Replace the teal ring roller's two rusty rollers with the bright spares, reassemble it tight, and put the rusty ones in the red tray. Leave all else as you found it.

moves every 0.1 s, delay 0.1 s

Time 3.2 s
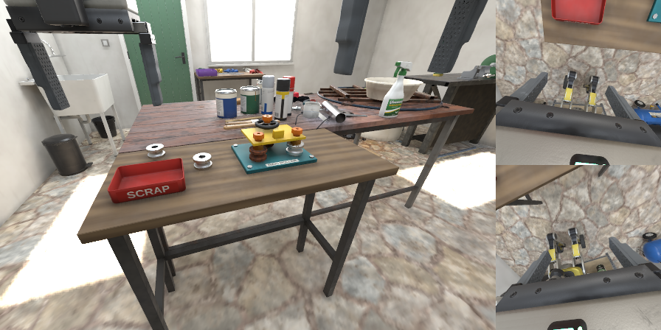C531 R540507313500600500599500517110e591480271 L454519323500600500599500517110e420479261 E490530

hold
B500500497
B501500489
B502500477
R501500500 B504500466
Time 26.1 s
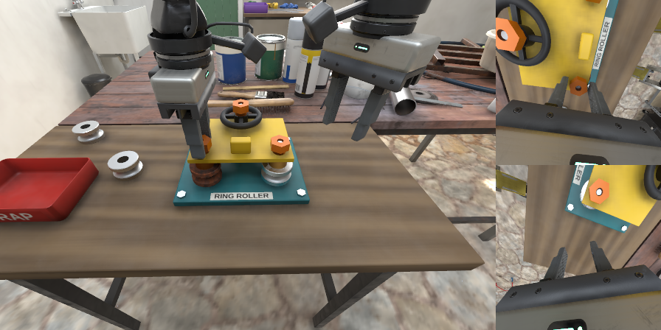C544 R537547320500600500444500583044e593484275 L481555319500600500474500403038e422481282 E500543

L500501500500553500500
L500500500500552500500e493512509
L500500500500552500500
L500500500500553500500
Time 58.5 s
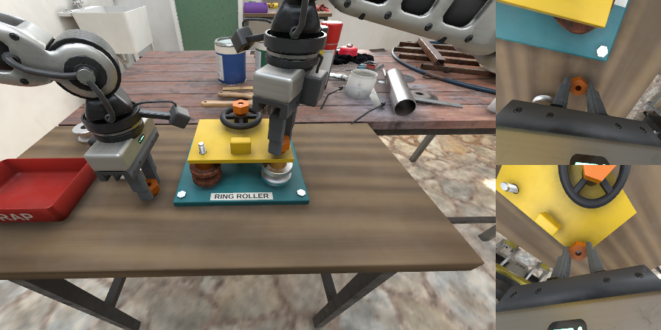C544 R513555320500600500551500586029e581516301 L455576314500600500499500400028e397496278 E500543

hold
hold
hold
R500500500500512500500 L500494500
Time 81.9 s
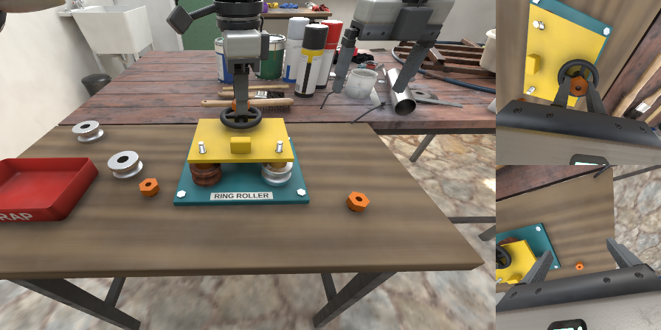C544 R554541342500600500600500501102e598507289 L497549342500600500466500594028e438500301 E500543

L500500500500447500500
L500500500500447500500
L500500500500447500500e503491495
L500500501500447500500
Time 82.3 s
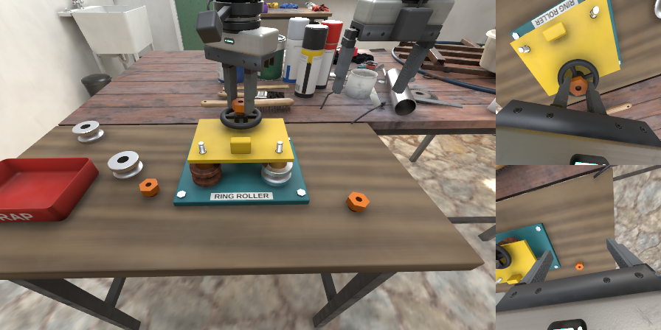C544 R554541342500600500600500501102e598507289 L497549342500600500409500541028e439497299 E500543

L500500501500447500500
L500500501500447500500
L500500500500447500500e505489493
L500500500500447500500
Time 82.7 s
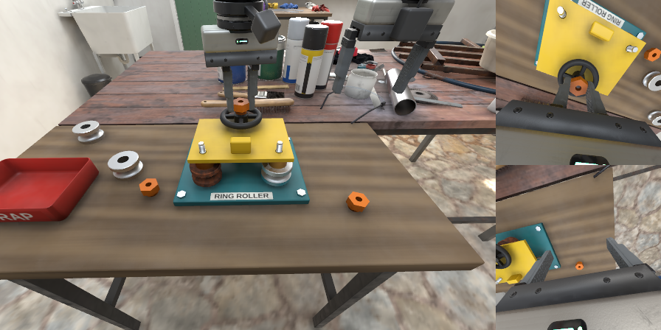C544 R554541342500600500600500501102e598507289 L497549342500600500407500462028e441493296 E500543

L500500500500447500500
L500500501500447500500
L500500501500447500500
L500500500500447500500
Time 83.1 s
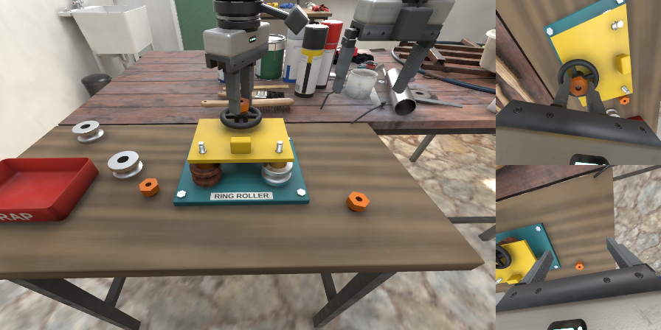C544 R554541342500600500600500501102e598507289 L497549342500600500464500407028e444489294 E500543

L500500500500447500500
L500500500500451500500
L500500500500469500500
hold
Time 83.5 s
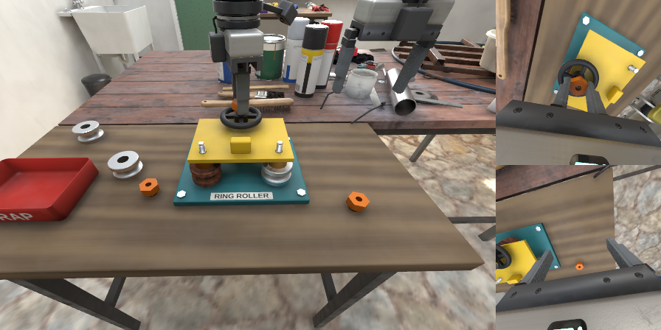C544 R554541342500600500600500501102e598507289 L497549342500600500536500407028e446486291 E500543

hold
hold
L500500500500500500510
hold
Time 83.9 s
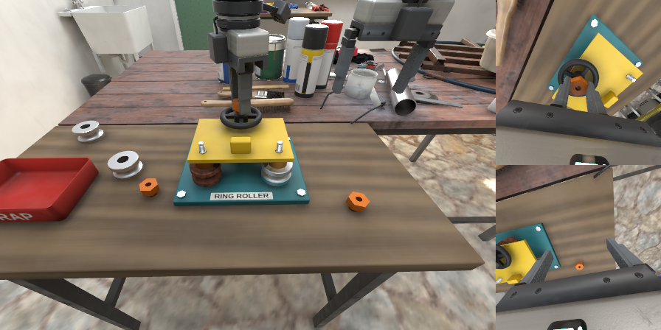C544 R554541342500600500600500501102e598507289 L497549342500600500540500408036e446486291 E500543

hold
hold
L500500500500512500500
L500500500500532500500e497503503
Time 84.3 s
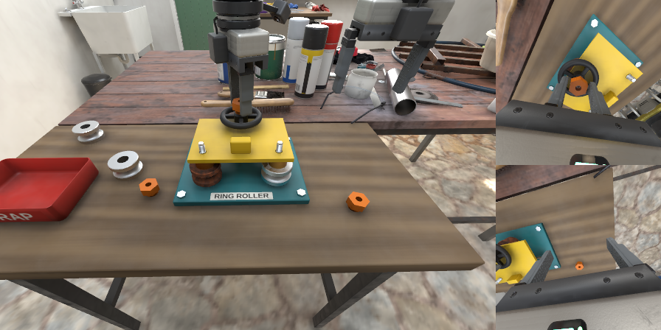C544 R554541342500600500600500501102e598507289 L497549342500600500533500406038e446486292 E500543

L500500500500545500500
L500500500500549500500
L499500501500550500500
L500501500500550500500
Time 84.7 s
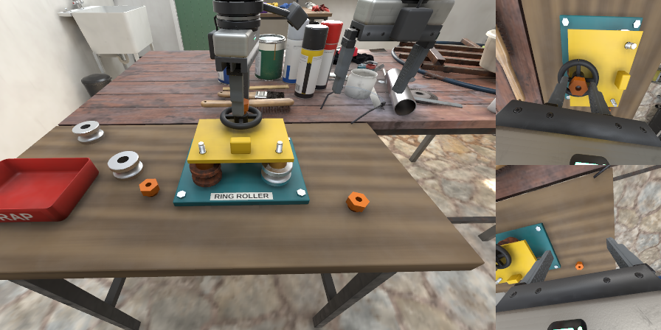C544 R554541342500600500600500501102e598507289 L497549342500600500462500407038e443489294 E500543

L500500500500550500500
L500500500500550500500
L500500500500549500500
L500500500500549500500
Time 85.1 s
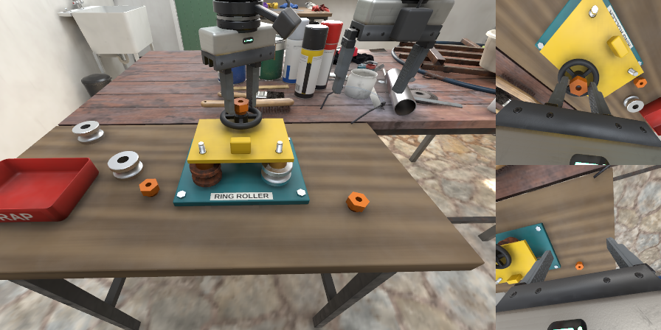C544 R554541342500600500600500501102e598507289 L497549342500600500409500459038e441494297 E500543

L500500500500550500500e496506503
L500500500500550500500
L500500500500550499500
L500501500500550499500
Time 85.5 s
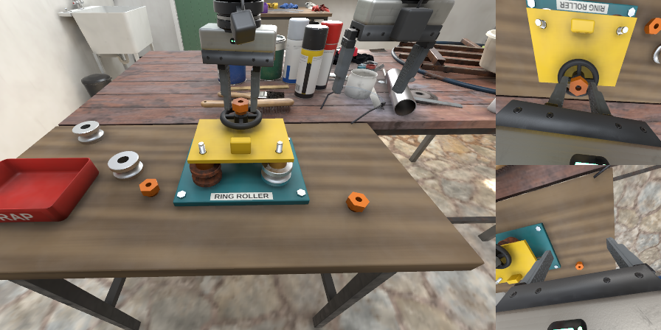C544 R554541342500600500600500501102e598507289 L497549342500600500406500533038e439497299 E500543

L500501500500550500500
L500500500500550500500
L500500500500549500500
L500500500500549500500e499505502
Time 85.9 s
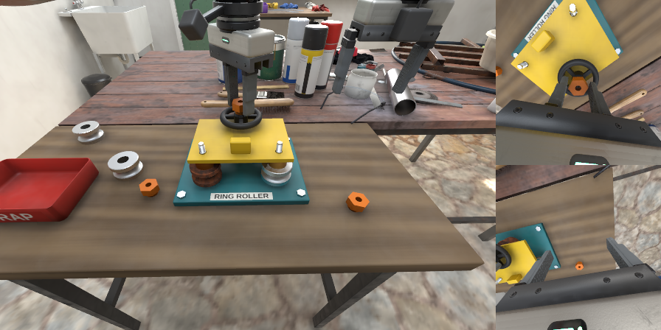C544 R554541342500600500600500501102e598507289 L497549342500600500454500589038e438501301 E500543

L500500500500550500500
L500500500500550500500
L500500500500550500500
L500500500500550500500
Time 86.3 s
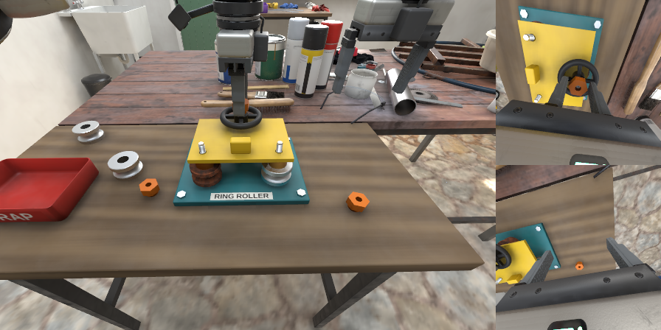C544 R554541342500600500600500501102e598507289 L497549342500600500528500596038e438504302 E500543

L500500500500539500500
L500500500500518500500
L500500500500504500500
hold
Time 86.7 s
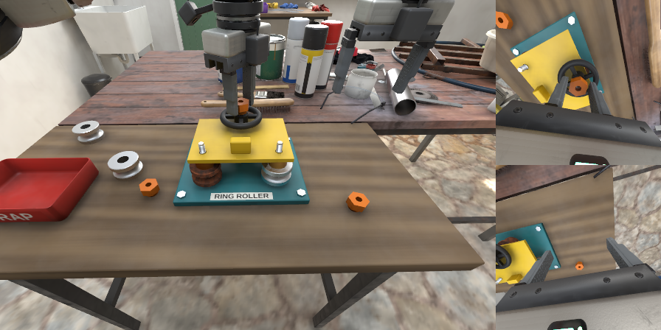C544 R554541342500600500600500501102e598507289 L497549342500600500560500580038e437505303 E500543

L500500500500500500461
hold
hold
hold
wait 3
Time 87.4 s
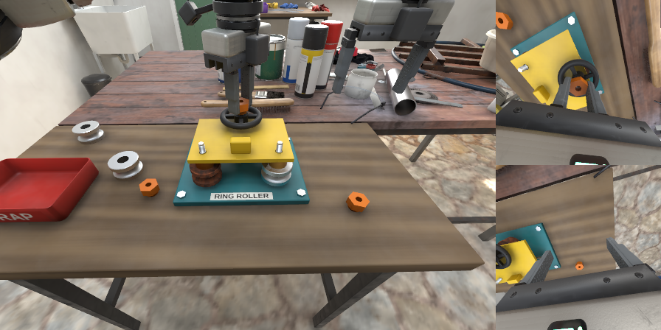C544 R554541342500600500600500501102e598507289 L497549342500600500560500580028e437505303 E500543

hold
L500500500500488500500
L500500500500466500500e501493497
L500500500500452500500
L500500500500448500500
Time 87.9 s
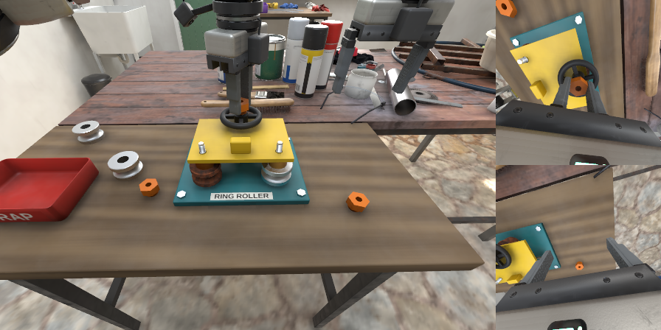C544 R554541342500600500600500501102e598507289 L497549342500600500530500595028e437503302 E500543

L500500500500447500500
L500500500500447500500
L500500500500447500500e503490496
L500500501500447500500
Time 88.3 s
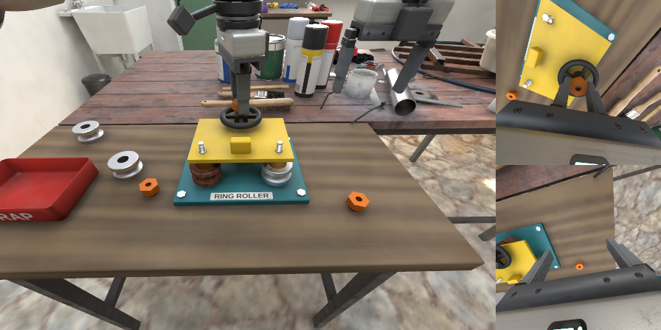C544 R554541342500600500600500501102e598507289 L497549342500600500452500588028e438500300 E500543

L500500501500447500500
L500500501500447500500
L500500501500447500500
L500500501500447500500
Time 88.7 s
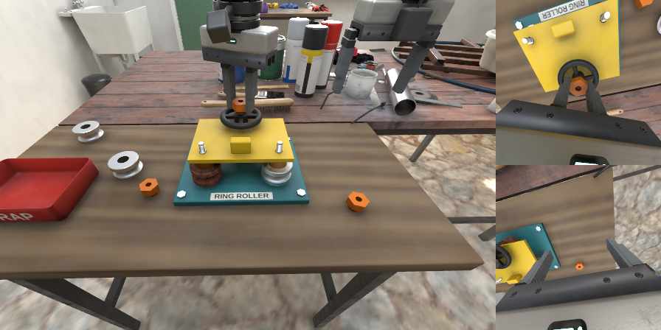C544 R554541342500600500600500501102e598507289 L497549342500600500404500526028e439496299 E500543

L500500501500447500500e505489494
L500500501500447500500
L500500501500447500500
L500500501500447500500
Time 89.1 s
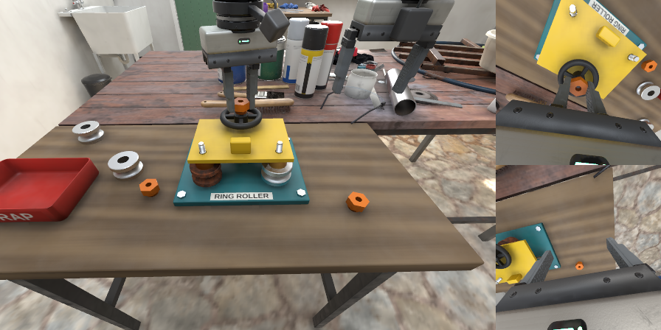C544 R554541342500600500600500501102e598507289 L497549342500600500414500449028e441492296 E500543

L500500501500447500500
L499500501500447500500
L499499501500455500500
L500498500500469500500
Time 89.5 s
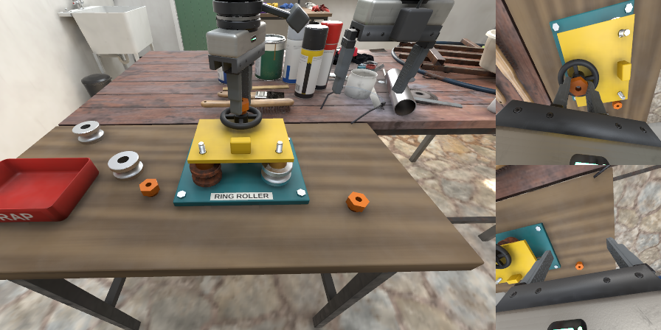C544 R554541342500600500600500501102e598507289 L497549342500600500476500403028e443489294 E500543

L500498500500482500500
hold
hold
hold
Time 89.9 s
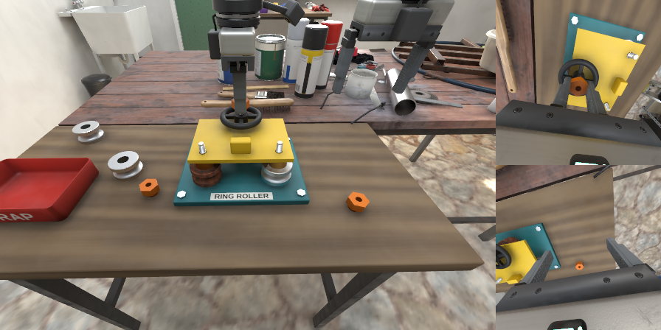C544 R554541342500600500600500501102e598507289 L497548342500600500499500400028e444488293 E500543

R487499500 L500486500
R473498500 L497474499e504491492
R461498499 L485479496500499500500e492489490
R454498499 L472492492500498500500
